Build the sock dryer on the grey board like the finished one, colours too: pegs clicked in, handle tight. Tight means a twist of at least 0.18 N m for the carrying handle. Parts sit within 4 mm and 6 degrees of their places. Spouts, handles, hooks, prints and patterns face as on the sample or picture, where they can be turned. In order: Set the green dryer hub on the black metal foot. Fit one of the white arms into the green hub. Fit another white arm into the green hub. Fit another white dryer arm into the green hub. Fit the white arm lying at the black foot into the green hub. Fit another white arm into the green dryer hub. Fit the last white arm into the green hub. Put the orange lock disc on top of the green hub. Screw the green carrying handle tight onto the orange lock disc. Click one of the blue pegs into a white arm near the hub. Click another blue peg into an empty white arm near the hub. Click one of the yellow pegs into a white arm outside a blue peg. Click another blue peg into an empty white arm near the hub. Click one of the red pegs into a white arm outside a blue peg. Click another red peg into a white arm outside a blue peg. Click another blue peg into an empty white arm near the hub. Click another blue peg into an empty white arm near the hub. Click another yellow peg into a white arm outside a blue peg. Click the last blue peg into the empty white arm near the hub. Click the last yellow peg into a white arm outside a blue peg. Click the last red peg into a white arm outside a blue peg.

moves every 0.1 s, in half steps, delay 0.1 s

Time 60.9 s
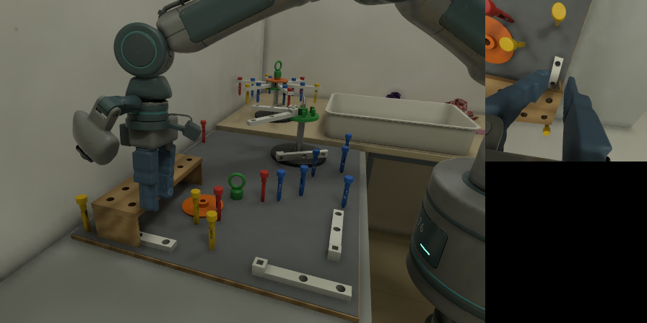C524 R461582365497599487470487405029e552486382

R502498503
hold
hold
hold
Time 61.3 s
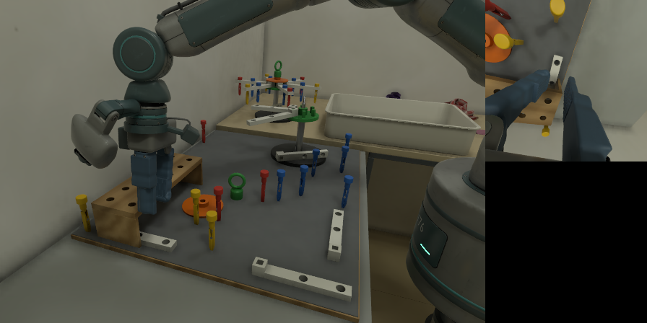C524 R460582365496599487470486406029e552485382

R504496502
R505496504
R503496505
hold
hold
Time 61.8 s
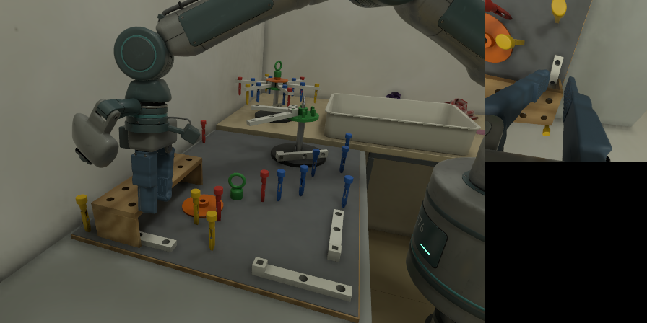C524 R461582366496599487470486406029e553485382

hold
R504528502
R502554503
R502556503500498500500
R501538502
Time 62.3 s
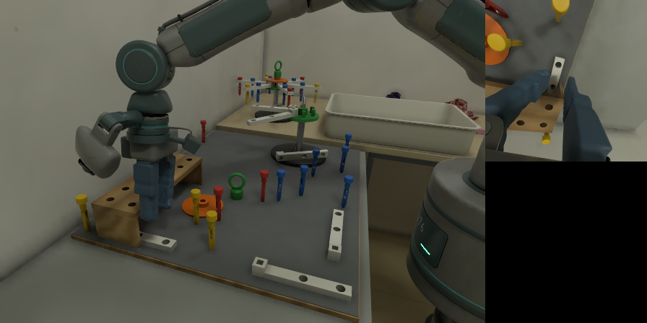C524 R460590366496599487470486405029e550489382

R503536501
R503540501
R503540501
R503534501
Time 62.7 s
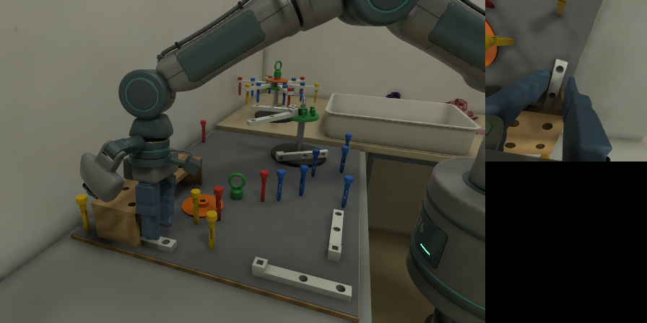C524 R461599366497599487471486405029e548494382

R504524502
R503516505
R502506503
hold
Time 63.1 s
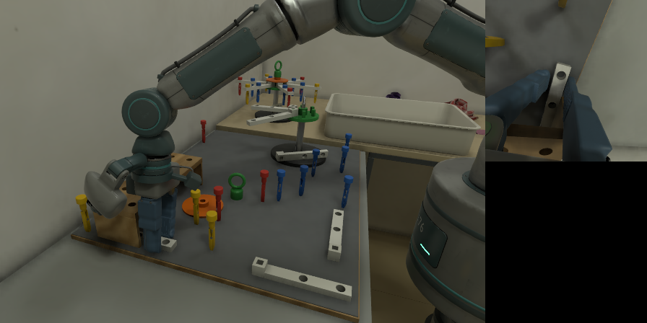C524 R461604366496599487471486405028e547496382

hold
R503500501498500501480
hold
hold
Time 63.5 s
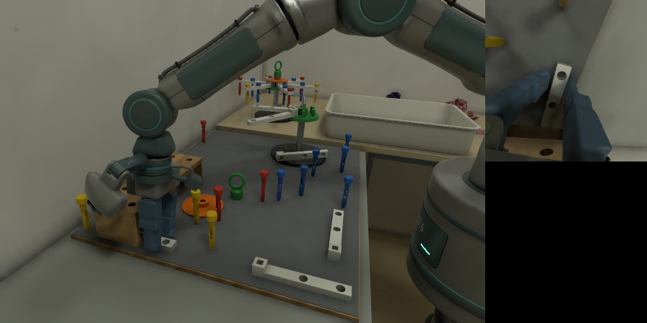C524 R461604366496599487471486405022e547495382

R503500501500500500500
hold
hold
R505496501500506500500
R507492500500514500500
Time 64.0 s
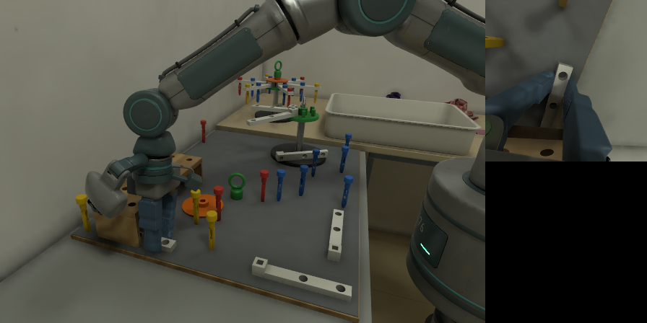C524 R461604366496599487470486406021e548495382

R510490497500524500500
R511488491500532500500
R513492486500538500500
R515494478500544500500
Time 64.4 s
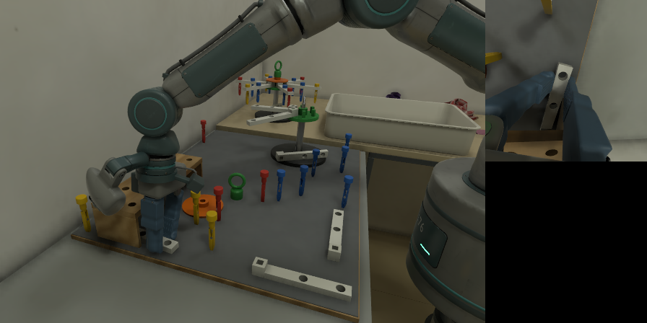C524 R462603365493599488452486414021e550491380

R521496457500550500500
R530496436501550502500
R550496420501532502500
R566488418500514500500
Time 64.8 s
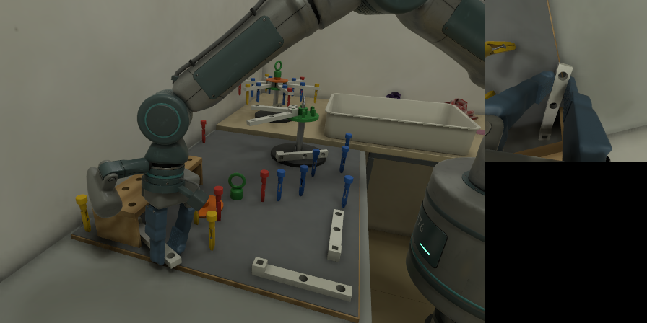C524 R468603354489599491425486436021e554485372

R560452451499506498500
R546418496499506498500
R542404540499510498500
R546410568499514498500
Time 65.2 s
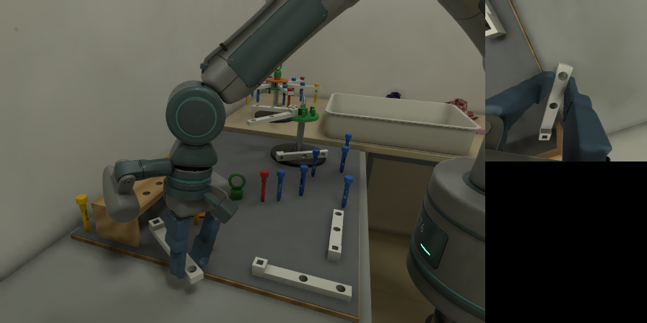C524 R479592346488599492421486440021e564471372

R552424585499516498500
R557440594502518499500
R561456601502520499500
R563466604502522499500
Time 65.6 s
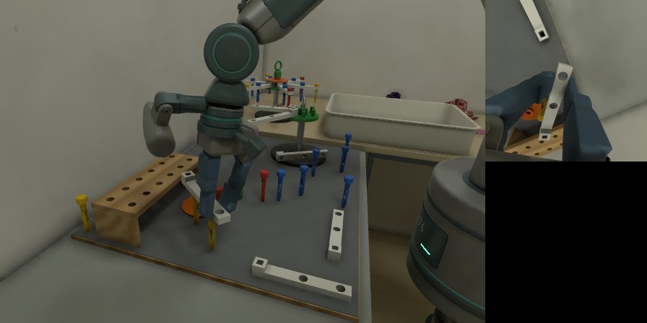C524 R490577364487599493414485451021e577456381

R565472608501522497500
R565474608501522497500
R564474606502522499500
R564474606502522499500
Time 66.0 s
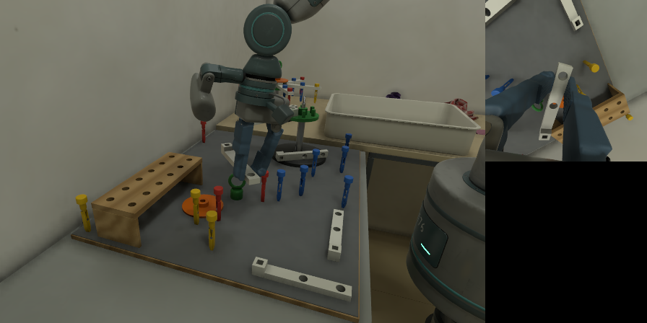C524 R504571387486599494407485466021e589448391

R565474608502522499500
R565474608502522499500
R564474606502522499500
R563474604502522499500
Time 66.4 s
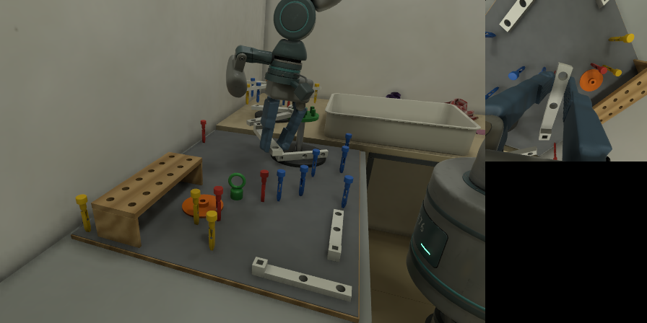C524 R518566410485599497403485482021e601442398

R562474603502520499500
R559476597503520498500
R554478589502518496500
R548480578501516497500
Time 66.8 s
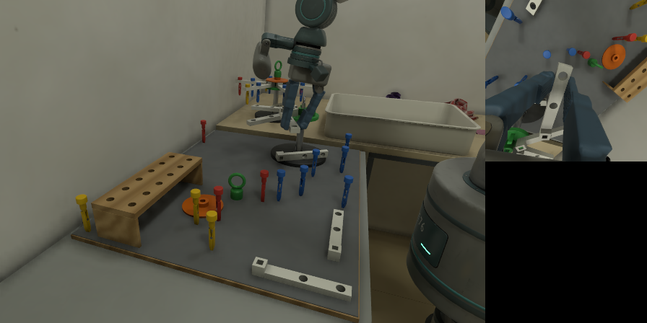C524 R530561431485599499401485498021e610439403

R542486568502514499500
R536492558502512499500
R527504542502508499500
R516512528502506499500
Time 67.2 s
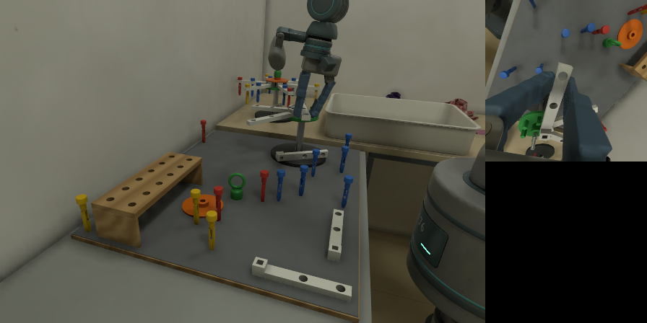C524 R539559445486599500401486507021e613439406

R507510512
hold
hold
hold
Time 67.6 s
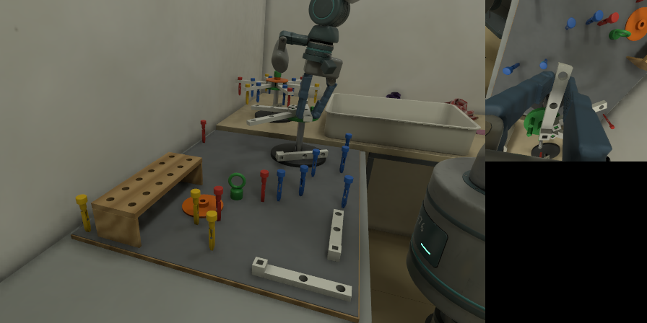C524 R540561448486599501401486509021e613439407

hold
hold
R502498496
R501498495
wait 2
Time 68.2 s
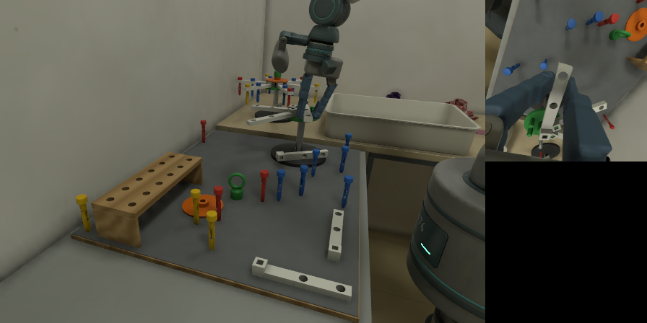C524 R540562447486599501401486509021e613439406

hold
R506500499499500503500
R511504498500498504500
R511504498500498504500
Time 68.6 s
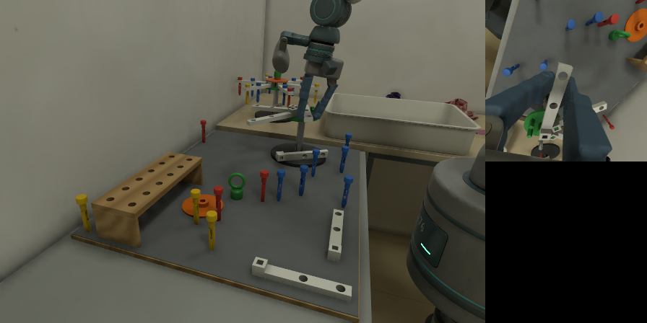C524 R541562447485599501402485508021e614439406

R504502500
R502506499
R502512499
R502518499
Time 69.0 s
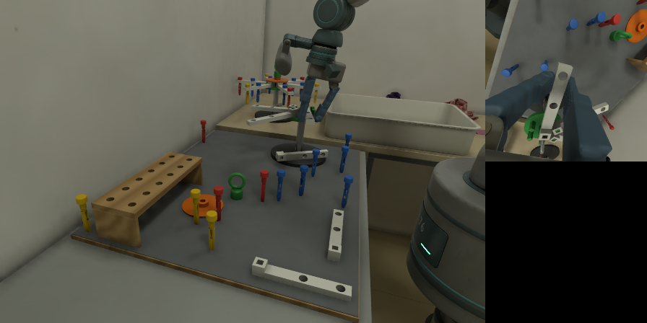C524 R541564447484599501402484508021e613439407

R502524499
R502524499
R502518499
hold
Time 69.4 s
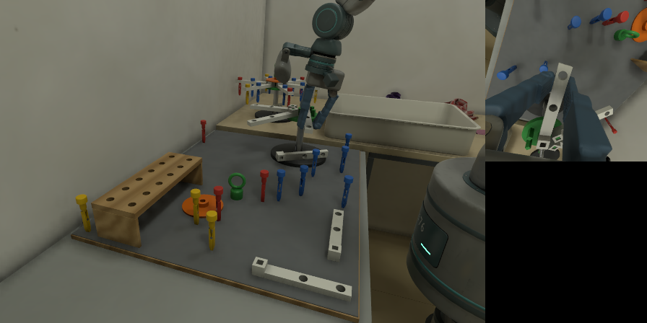C524 R541569447484599501402484508021e610440409

hold
hold
R502492499495498499500
R502486496491498496500
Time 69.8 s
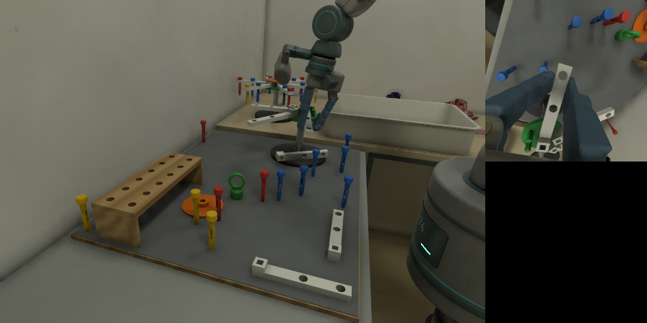C524 R541569447484599500402484508021e610441409

R502482496487498494500
R504480495487498494500
R501478495487498494500
R503478494487498494500
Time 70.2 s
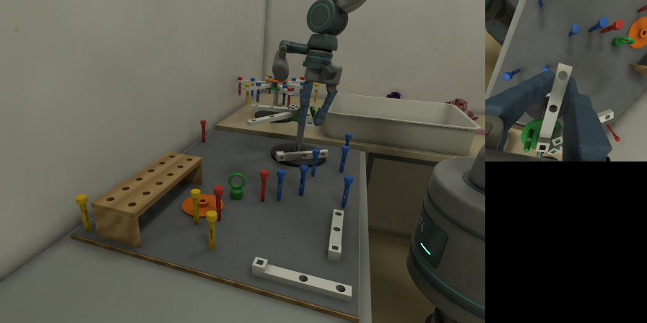C524 R542565446489599490401490508021e610441411

R504480495488498495500
R502484496491498496500
R502490496
hold
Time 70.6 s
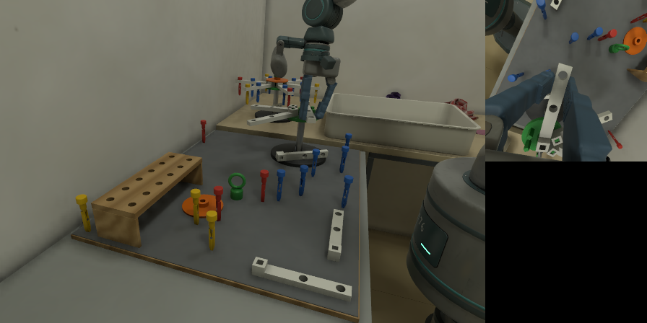C524 R542562446492598483400494507021e609442412

hold
R499500498500502500500
R496504500500504500500
R497508499500504500500
R501512497
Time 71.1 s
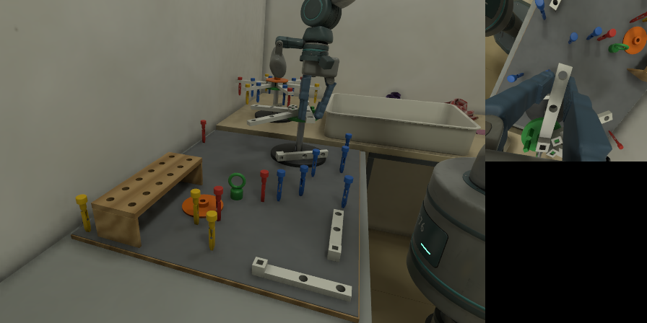C524 R541563446492598483401494509021e608442413

R501520497
R502524499
R502522499
R502514499
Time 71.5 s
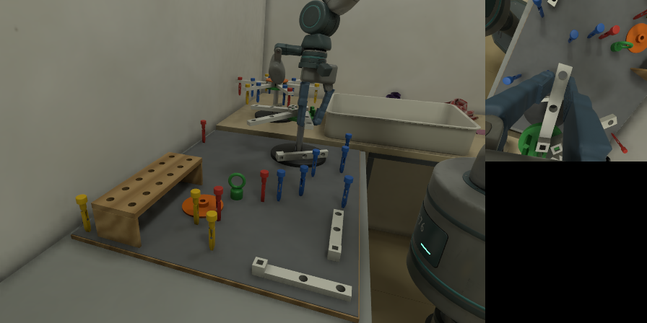C524 R541568446492598483401494509021e605444415

R501506497
hold
hold
R503498498500500500510
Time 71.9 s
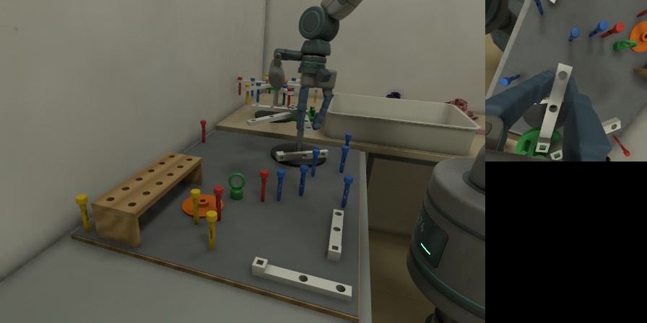C524 R541570446492598484401494509021e605444415

R503498498500500500508
hold
hold
hold
hold
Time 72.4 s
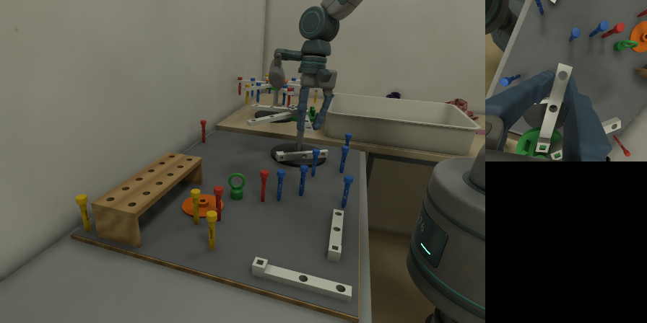C524 R541570446492598484401494509029e605444415

R501494497
R499476498
R501456502498504501500
R517454518493524504500
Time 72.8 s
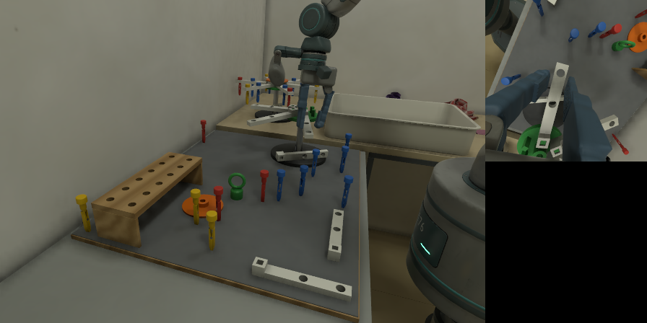C524 R541565446492598483401494511029e607443413

R536466534490546506500
R551486551486562508500
R557506557484570512500
R559530561486574515500
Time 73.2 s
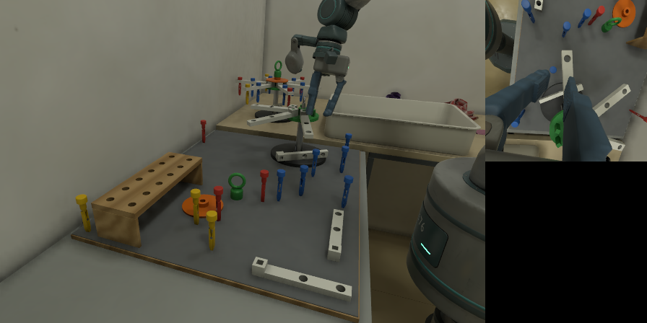C524 R551562456477595479415491552029e616441416

R560550563490574515500
R559566561493574516500
R556574560494570517500
R550570550496558514500
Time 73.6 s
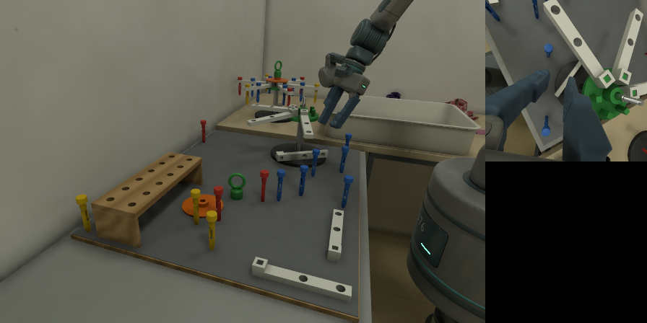C524 R563576470456589491457488589029e620443426

R539562540501546509500
R525550523503528505500
R514538508502514503500
R505520501
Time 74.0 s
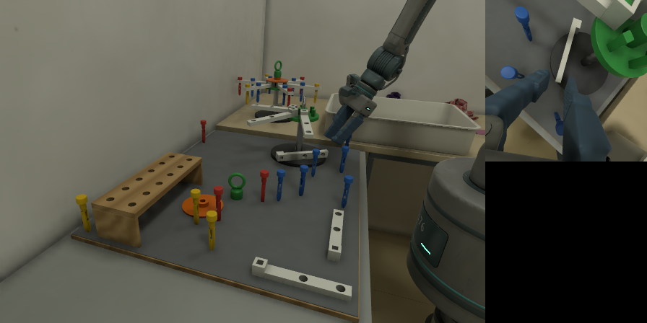C524 R569588477450587502480486597029e620447435

hold
R501496497502500499500
R501496497
R501498497
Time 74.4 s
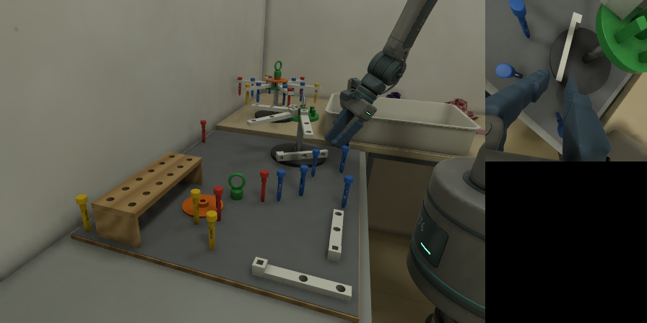C524 R569588477450587503481486597029e620448436

R498504492
R496508489
R497506490
R497504495
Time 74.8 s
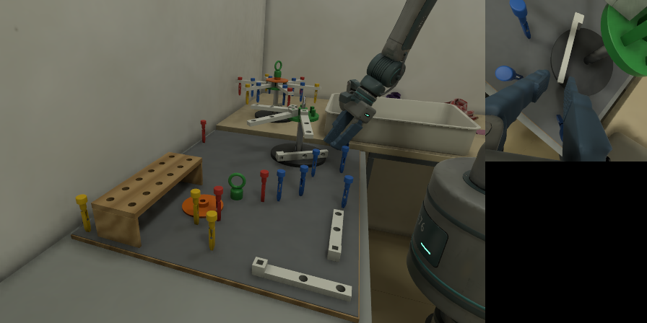C524 R568590476450587503480486597029e618448436

R494510497
R492516498
R488522500
R486524499
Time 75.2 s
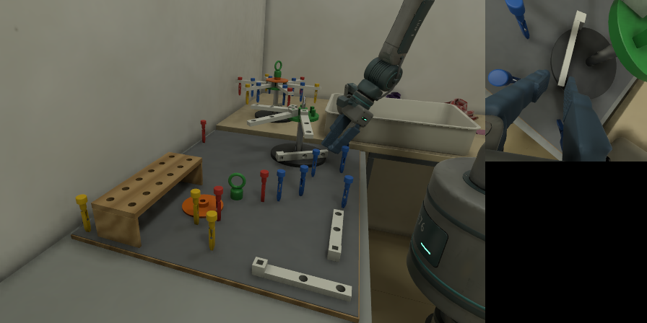C524 R566594476450587502480486597029e616451439

R489520497
R493514495
hold
hold
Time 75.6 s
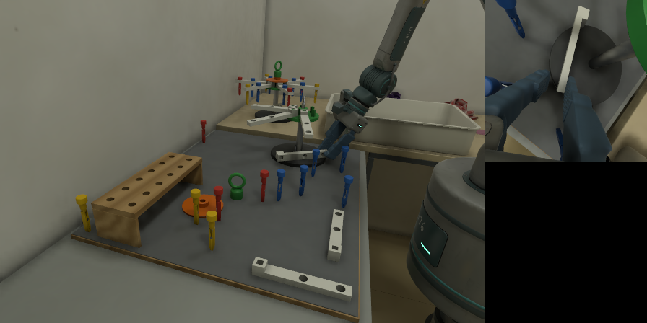C524 R564598475450587502480486597029e613453442

hold
hold
R502498499500500500471
hold
hold
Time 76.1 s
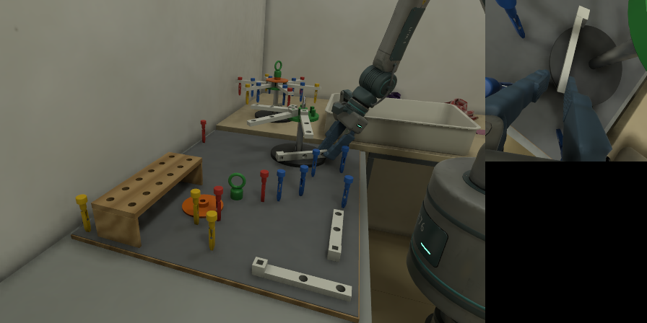C524 R564598475450587502480486597023e613453442

hold
hold
hold
R502486496
R502472496
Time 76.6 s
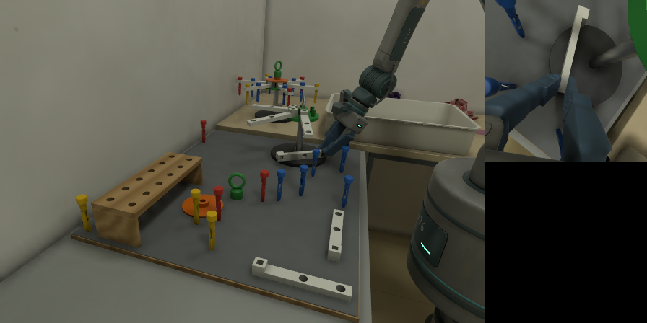C524 R564597475450587502480486597011e613453441

R507460496
R514454496
R525450495
R538446494
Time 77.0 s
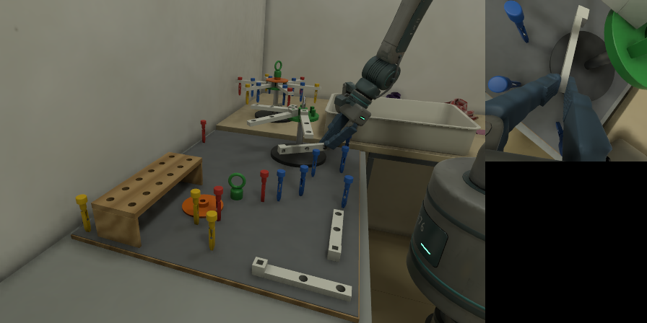C524 R566589475450587503480486597011e619447434

R554450494
R567458496
R574470501
R579478505
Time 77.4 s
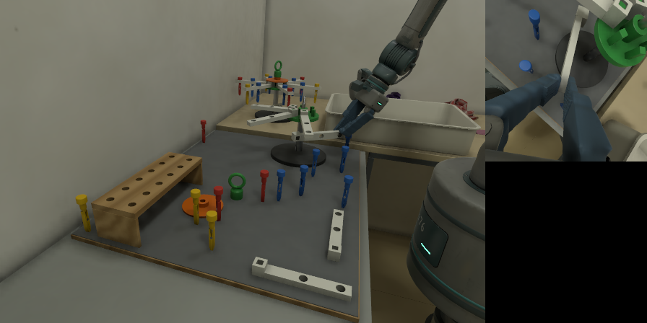C524 R578579474450587503481486597011e629442426

R578480508
R571472507
R546450503
R520428502
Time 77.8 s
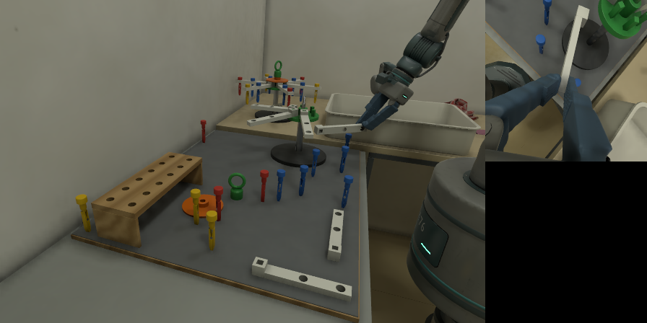C524 R594573476450587502481486597011e636439419

R504418500
R497418499500498500500
R478430499498494501500
R451442499498490501500
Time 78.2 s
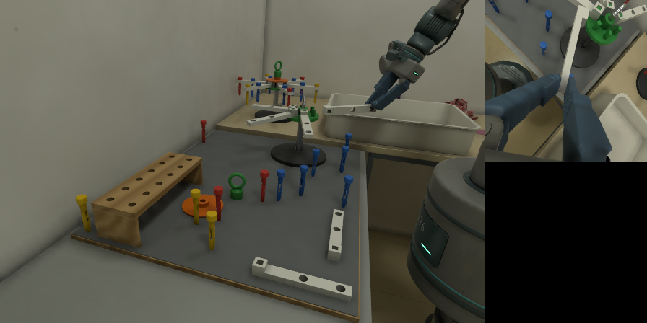C524 R595556476451587502480486597011e638435406

R417460500497484502500
R393474500496480500500
R382482500494476501500
R381484498495476503500
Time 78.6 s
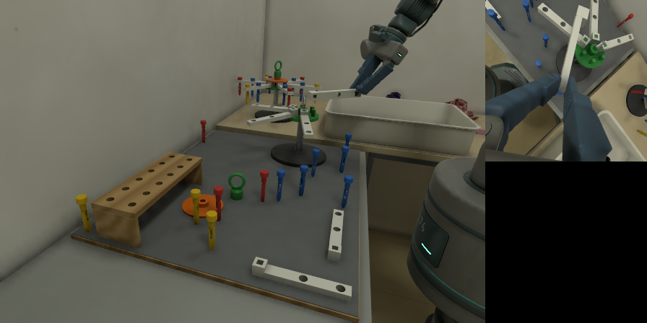C524 R575549476452588493467489594011e632437411

R381486498495476503500
R381490498495476503500
R381502498496478500500
R383512499496478500500
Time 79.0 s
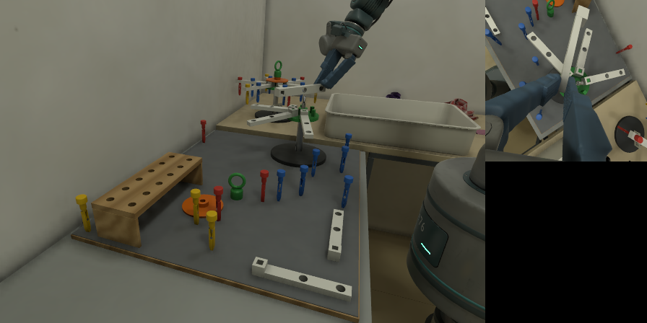C524 R549547476455587481450494587011e619442422

R383520499496478500500
R384526500495478503500
R383528499497478502500
R386532499496478500500
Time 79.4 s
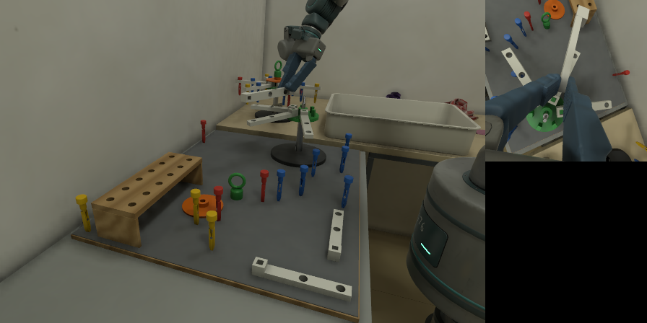C524 R524552477461587471436497577011e602453433

R392544498496478500500
R402560499496480500500
R418580499498484501500
R433594500498488501500
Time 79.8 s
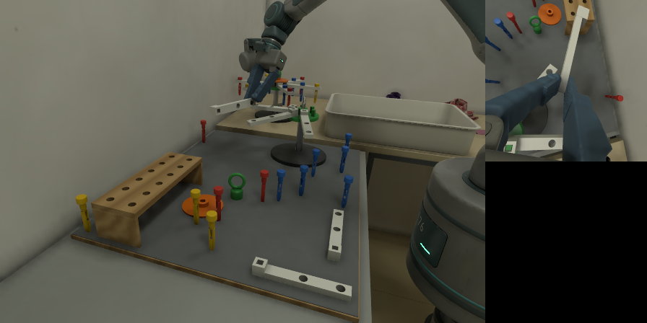C524 R501563476468587462425501566011e583471442

R446600499498490501500
R456598500498492501500
R467586499499494503500
R474572499499496503500
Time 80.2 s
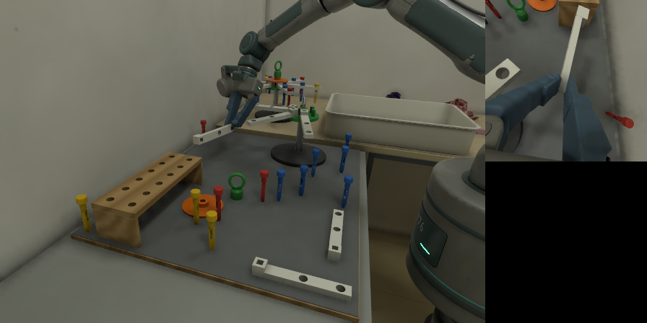C524 R489584477472587459420503560011e572489448

R484554500
R493540500500498500500
R499520498
hold
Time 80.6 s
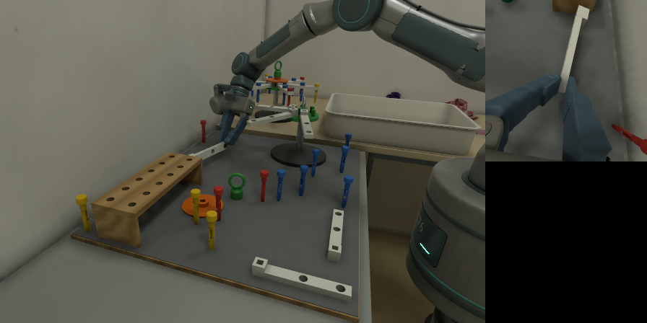C524 R486596477473586457419503558011e569497450

hold
hold
R501500497504500507500
R501504497509500511500
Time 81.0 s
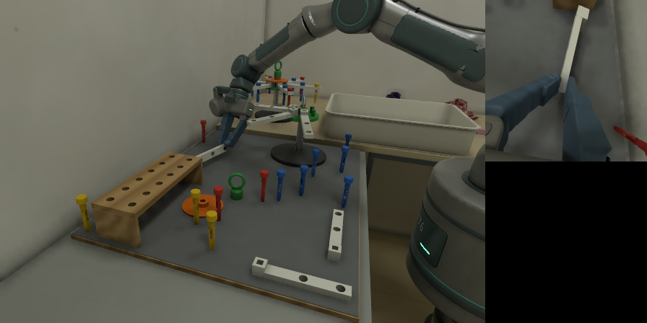C524 R486596477472586458419502558011e569495449

R502504499508500509500
R503504498
R501508497
R501510497
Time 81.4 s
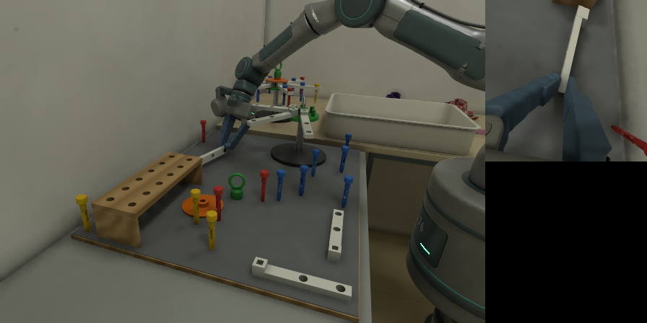C524 R486598477468586462418495558011e570494449

R501512497
R503510498
R503508498
R502504499
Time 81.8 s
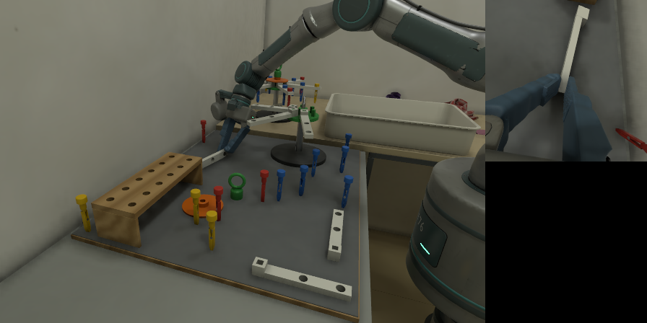C524 R486601477468586461419496558011e569495449

R501502497
hold
hold
R502496499500500500533
